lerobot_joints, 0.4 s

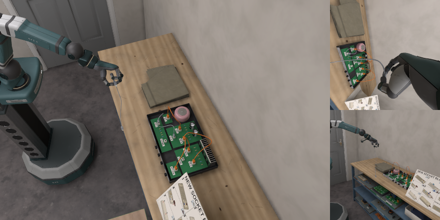R joints 19 13 95 17 -58, 651 -227 421, 28 -64 -71, 91 40 0, 2, tips 18 34 106, 20 57 108, 7 45 63. Torso joints 649. Base. Camera 825 -1034 1410, 4 55 -83, 100 -7 0
{"j1.pos": 19.0, "j2.pos": 12.8, "j3.pos": 95.5, "j4.pos": 16.5, "j5.pos": -58.5, "grip.pos": 2, "thumb_x.pos": 18.2, "thumb_y.pos": 34.3, "thumb_z.pos": 106.4, "index_x.pos": 19.9, "index_y.pos": 56.7, "index_z.pos": 107.9, "middle_x.pos": 6.6, "middle_y.pos": 45.4, "middle_z.pos": 62.6, "t1.pos": 649.4, "forward.pos": 0.0, "left.pos": 0.0, "turn_left.pos": 0.0}

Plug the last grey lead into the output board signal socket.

{"j1.pos": 19.0, "j2.pos": 12.8, "j3.pos": 95.4, "j4.pos": 16.6, "j5.pos": -58.5, "grip.pos": 0, "thumb_x.pos": 19.4, "thumb_y.pos": 42.5, "thumb_z.pos": 102.4, "index_x.pos": 20.7, "index_y.pos": 47.8, "index_z.pos": 102.0, "middle_x.pos": 6.6, "middle_y.pos": 45.4, "middle_z.pos": 62.7, "t1.pos": 649.4, "forward.pos": 92.5, "left.pos": 4.4, "turn_left.pos": 5.6}
